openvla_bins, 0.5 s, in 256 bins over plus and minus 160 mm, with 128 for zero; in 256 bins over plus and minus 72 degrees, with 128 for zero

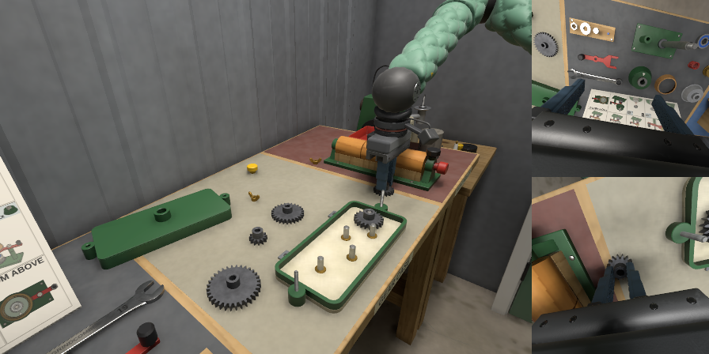R 273 13 692, 7 89 45, -71 36 -61, 20. L -264 34 176, 7 89 45, -71 36 -61, 110. Camera 366, -7 -89 -45

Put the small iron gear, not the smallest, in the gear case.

126 114 119 128 127 128 0 128 128 128 128 128 128 255
